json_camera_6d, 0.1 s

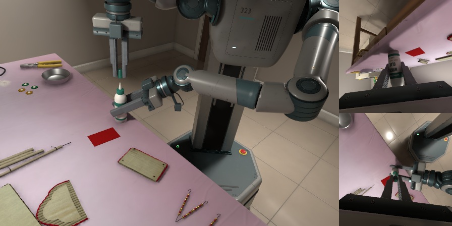R -151 -124 759, -9 81 58, 100 9 3, 16. L -182 -15 837, -91 37 21, 5 59 -81, 38. Camera 1302, 9 -81 -58
{"right": {"position": [-0.151, -0.124, 0.759], "rotation": [0.029, -0.582, 0.813, 0.996, 0.088, 0.028], "gripper": 0.016}, "left": {"position": [-0.182, -0.015, 0.837], "rotation": [0.419, 0.719, 0.554, 0.052, 0.590, -0.805], "gripper": 0.038}}

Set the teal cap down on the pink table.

{"right": {"position": [-0.166, -0.123, 0.756], "rotation": [0.029, -0.582, 0.813, 0.996, 0.089, 0.028], "gripper": 0.000}, "left": {"position": [-0.183, -0.015, 0.838], "rotation": [0.423, 0.719, 0.552, 0.062, 0.585, -0.809], "gripper": 0.050}}
